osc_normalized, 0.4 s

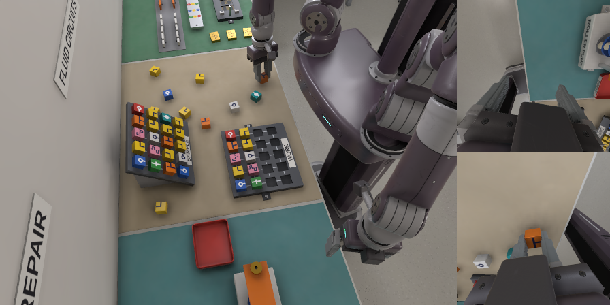R 182 -279 39, -2 15 -99, -99 -12 0, 29. L 266 399 167, -1 -1 -100, 91 -42 0, 94. Base. Camera 572 498 868, -17 -52 -84, -94 34 -2

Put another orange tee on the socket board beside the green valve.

[0.163, 0.296, 0.227, 0.002, 0.001, 0.261, 1.00, -0.002, 0.001, 0.000, 0.000, 0.000, 0.000, -1.00, 0.000, 0.000, 0.000]
